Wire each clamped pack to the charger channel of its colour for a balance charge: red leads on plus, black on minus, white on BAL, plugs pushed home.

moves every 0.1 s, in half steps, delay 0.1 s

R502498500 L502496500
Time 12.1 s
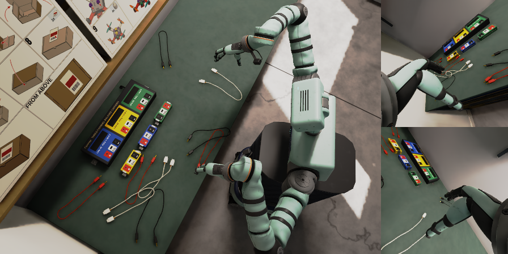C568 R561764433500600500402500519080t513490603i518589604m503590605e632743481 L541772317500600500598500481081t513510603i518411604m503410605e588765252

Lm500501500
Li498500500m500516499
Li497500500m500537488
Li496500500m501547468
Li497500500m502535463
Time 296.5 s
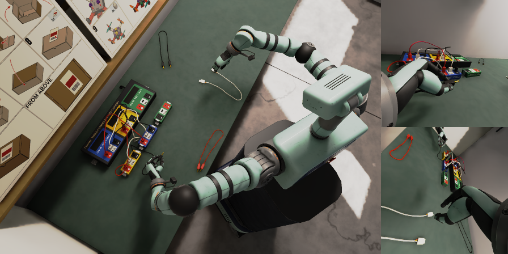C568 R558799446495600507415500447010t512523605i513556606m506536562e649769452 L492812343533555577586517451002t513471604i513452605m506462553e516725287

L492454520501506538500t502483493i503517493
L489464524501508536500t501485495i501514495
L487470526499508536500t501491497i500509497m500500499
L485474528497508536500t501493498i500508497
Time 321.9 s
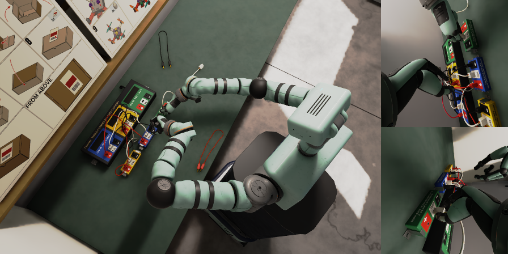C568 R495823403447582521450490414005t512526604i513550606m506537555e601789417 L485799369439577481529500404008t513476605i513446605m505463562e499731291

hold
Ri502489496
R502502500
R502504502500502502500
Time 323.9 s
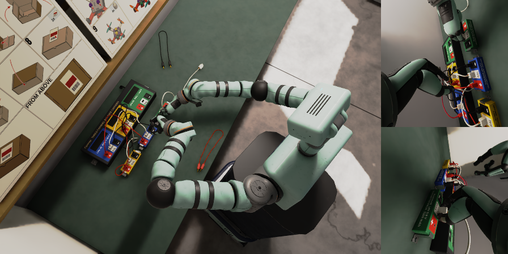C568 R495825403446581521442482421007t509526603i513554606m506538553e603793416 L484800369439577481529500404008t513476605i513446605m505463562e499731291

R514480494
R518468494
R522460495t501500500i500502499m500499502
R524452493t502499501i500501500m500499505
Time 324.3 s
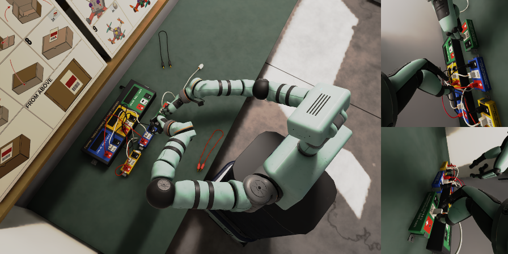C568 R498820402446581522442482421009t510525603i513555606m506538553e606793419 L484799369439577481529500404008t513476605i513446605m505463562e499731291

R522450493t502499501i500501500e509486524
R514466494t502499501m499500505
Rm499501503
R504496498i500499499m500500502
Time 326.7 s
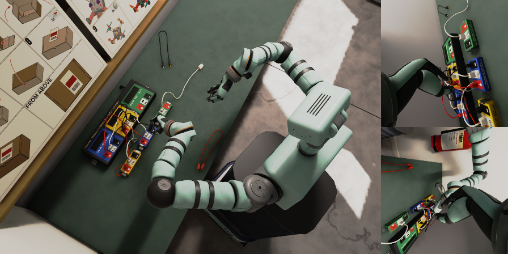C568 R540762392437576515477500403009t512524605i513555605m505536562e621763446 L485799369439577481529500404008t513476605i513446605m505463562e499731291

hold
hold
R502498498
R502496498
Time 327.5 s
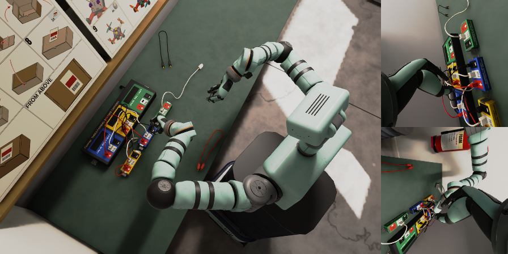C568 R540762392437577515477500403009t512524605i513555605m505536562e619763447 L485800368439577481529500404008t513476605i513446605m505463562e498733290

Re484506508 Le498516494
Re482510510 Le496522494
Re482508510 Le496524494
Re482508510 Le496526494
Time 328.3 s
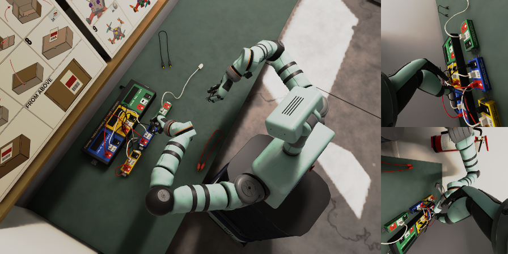C568 R540762392437577515477500403009t512524605i513555605m505536562e612767451 L484799369439577481529500404008t513476605i513446605m505463562e497743286

R504498500e490508504 Le498518502
R502500500e492508502 L504500498
Re496504500
hold
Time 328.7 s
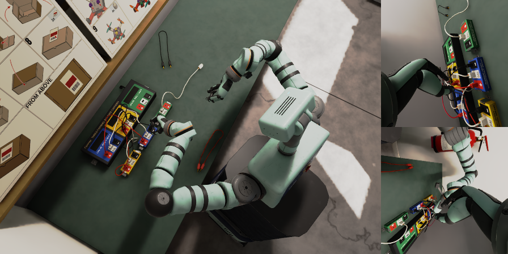C568 R540762392437576515477500403009t512524605i513555605m505536562e611767452 L485799369439577481529500404008t513476605i513446605m505463562e497746285

L502498500
hold
hold
L512496518502496492500t499503500i499496500
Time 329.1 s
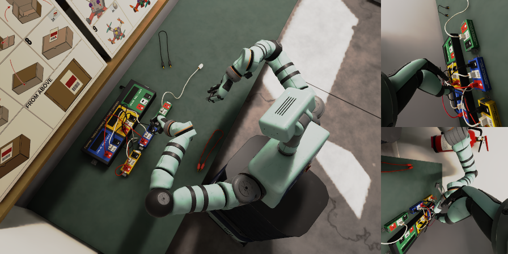C568 R540762392437576515477500403009t512524605i513555605m505536562e611768452 L484799369439577481529500404008t513476605i513446605m505463562e497746286

L521492539506492482500t499506500i499494500
L529490555509490474500i500494500
R504498500 L532488563511490470500
L532488563513488470500
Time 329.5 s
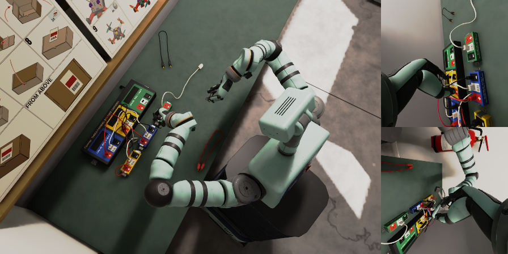C568 R540762392437576515477500403009t512524605i513555605m505536562e611768452 L490798380455587482536499407017t512481605i513440605m505463562e496744296

L531490561515486468500
L531492561515488468500
L531494561515488470500
L531496559517488470500
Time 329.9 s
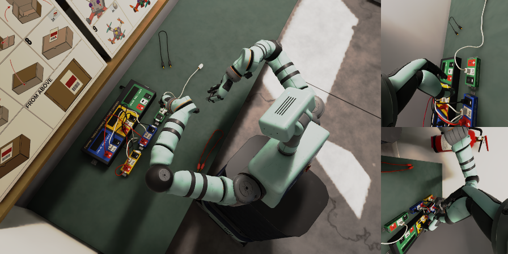C568 R540762392437576515477500403009t512524605i513555605m505536562e611768452 L498797394479597488545499411017t512481605i513440605m505463562e496743307

L531496559519488470500
L531498559519488470500
L531500559519486470500
L529504557519486472500e503514536
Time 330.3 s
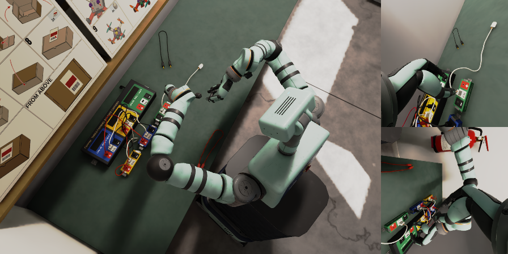C568 R540762392437576515477500403009t512524605i513555605m505536562e611768452 L504797406500600499553499415017t512481605i513440605m505463562e497745314

L531504557521488472500
L531506557523488473500
L531508557523488475500
L531512557523486475500
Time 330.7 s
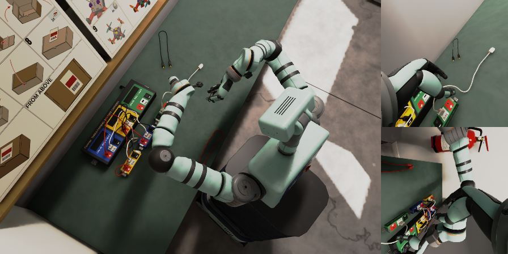C568 R540762392437576515477500403009t512524605i513555605m505536562e611768452 L512799422523596517562499422017t512481605i513440605m505463562e497751324

L533516559525486475500
L533518559525488475500
L533522559525488475500
L535530561527486477500
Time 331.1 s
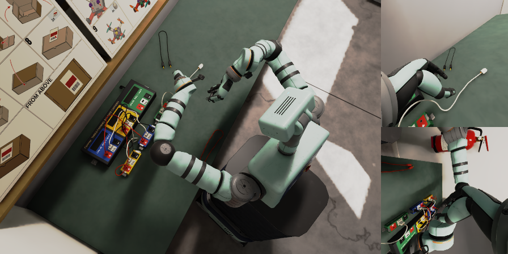C568 R540762392437576515477500403009t512524605i513555605m505536562e611768452 L519803436539585536570499428017t512481605i513440605m505463562e498759332

L535538561527486477500
L536546563527486477500
L536554563527488479500
L533556553522490485500
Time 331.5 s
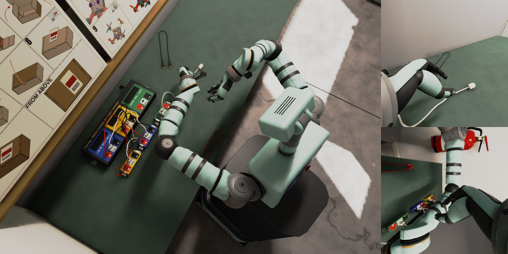C568 R540762392437576515477500403009t512524605i513555605m505536562e611768452 L527813452548568555576499435017t512481605i513440605m505463562e502776341

L527554541516492490500e533574533
L521546531510496494500e529550527
L516534520504498498500
L508520508
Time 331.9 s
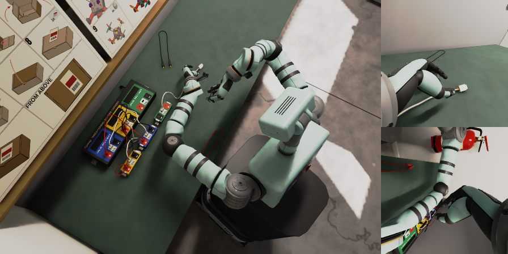C568 R540762392437576515477500403009t512524605i513555605m505536562e611768452 L532824459549561562578499438017t512481605i513440605m505463562e508788347

hold
hold
hold
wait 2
L498498496
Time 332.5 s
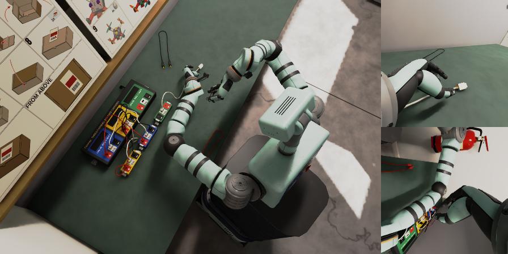C568 R540762392437576515477500403009t512524605i513555605m505536562e611768452 L532825460549561562579500438017t512481605i513440605m505463562e509789347

L498498494
hold
hold
hold
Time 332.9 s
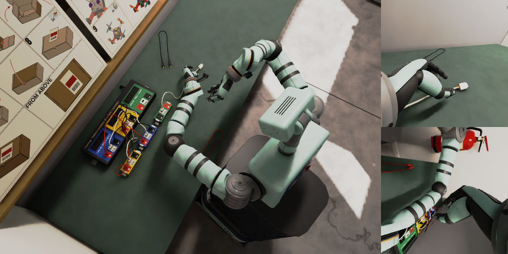C568 R540762392437576515477500403009t512524605i513555605m505536562e611768452 L532825459549561562579500438017t512481605i513440605m505463562e508789347

L512504510502500500500
L521512525504500498500
L523516529506500496500
L523518529508500494500
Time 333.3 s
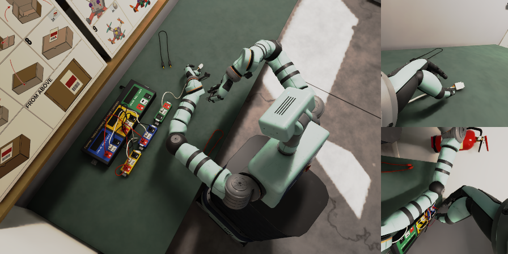C568 R540762392437576515477500403009t512524605i513555605m505536562e611768452 L535828464550559563578500438017t512481605i513440605m505463562e513792351

L519518522506500496500
L514514514
L510512508502500500500
L506510502
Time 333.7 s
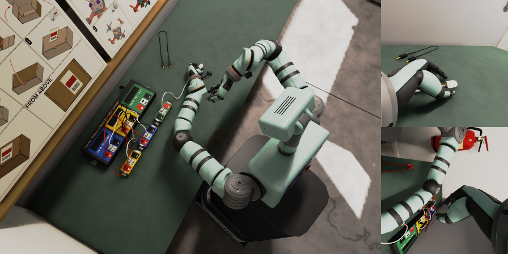C568 R540762392437576515477500403009t512524605i513555605m505536562e611768452 L538832469552556565578500438017t512481605i513440605m505463562e518797354

L502504498
L502500498
hold
hold
Lt499496500i500502500
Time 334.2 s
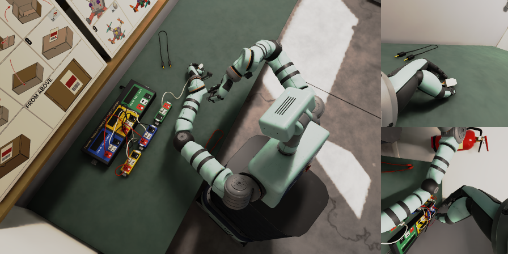C568 R540762392437576515477500403009t512524605i513555605m505536562e611768452 L539832469552556565578500438017t514481605i513440605m505463562e518797354

Lt499493500i500504500
Li500504500
Lt499494500i500505500
Lt499494500i500505500
Lt499494500i500505500
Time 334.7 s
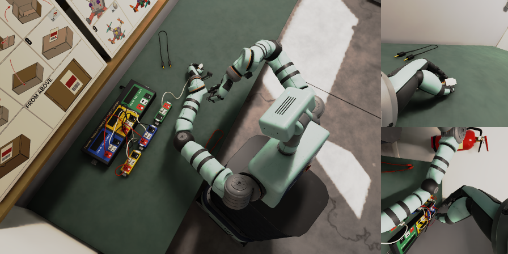C568 R540762392437576515477500403009t512524605i513555605m505536562e611768452 L539832469552556565578500438009t514475605i513444606m505463562e518797354

Lt499496499i500504499
Lt499488496i501512497m500500498
Lt500481493i502518494m500500497
Lt501480492i503520493
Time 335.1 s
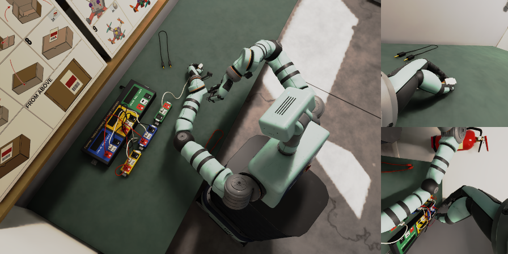C568 R540762392437576515477500403009t512524605i513555605m505536562e611768452 L539832469551556565578500438006t514473605i513445606m505463562e519798354

Lm500500497
Lt501482493
Lt500485495i501517494m500500497
Lt499490497i500512496
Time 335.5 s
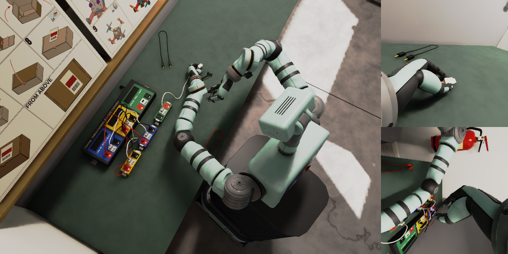C568 R540762392437576515477500403009t512524605i513555605m505536562e611768452 L539833469551556565578500438003t514470604i514445606m505463558e518798354

Lt500491497i501511497m500500497
Lt500489496i502513496
L500494496t500486495i502515495m500500498
L500474496t500484495i502517495m500500498
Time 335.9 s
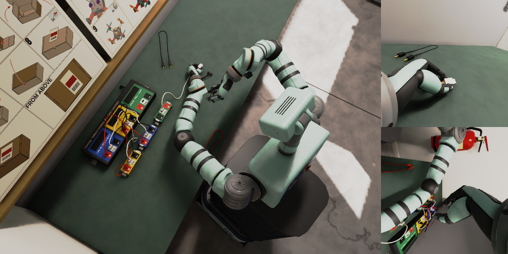C568 R540762392437576515477500403009t512524605i513555605m505536562e611768452 L539832469551556565578500438004t514471604i513446606m505463555e518797354

L500450496t500487496i502514496e488462504
L498430494496504502500t500491497i502510497m500499498
L492420490490510508500m500499499
L484420486486518514500
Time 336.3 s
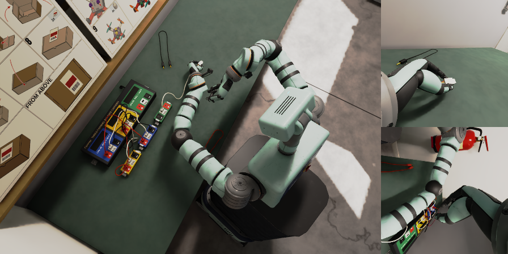C568 R540762392437576515477500403009t512524605i513555605m505536562e611768452 L538821468552558563577500436004t514471605i513445606m505462553e514785354

L476428481482522518500t500490497i502512497
L471440477482524520500t500488496i502513496
L469452473482524520500t500486495i502515495
L469460469482524520500t500484494i502517494
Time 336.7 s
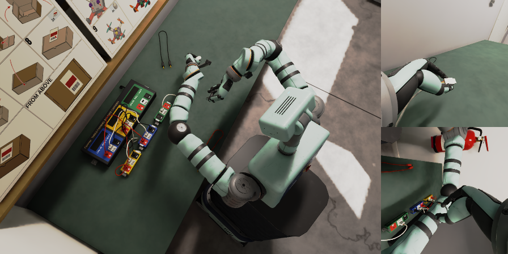C568 R540762392437576515477500403009t512524605i513555605m505536562e611768452 L532808464552572546565501424005t514471604i513446606m505462553e512766353

L467466467483526522500t500486495i502515495
L463474465483526522500t500489497i502512497
L463478465485524524500t500491497i502510497
L461482465487524524500
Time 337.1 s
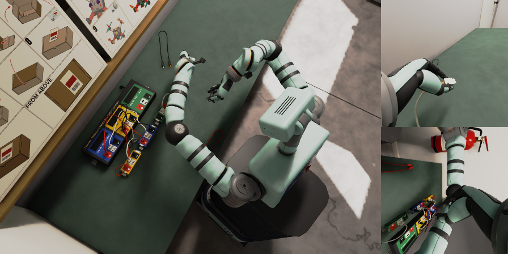C568 R540762392437576515477500403009t512524605i513555605m505536562e611768452 L524802457545585526550500413005t513471604i513445606m505462553e509763350

L459484463487524524500
L459486461489524526500
L457488461489524526500
L457490459491524526500
